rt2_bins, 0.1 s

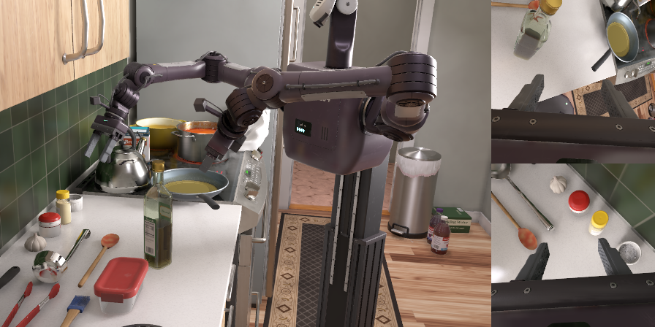R 513 -531 218, 56 9 -82, 14 -99 -2, 67. L 436 -65 325, -14 -68 -72, -81 -35 48, 78. Camera 1264 963 718, -65 -70 -30, -75 66 5

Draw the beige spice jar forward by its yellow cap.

0 137 119 119 125 137 129 100 127 123 120 116 123 119 74
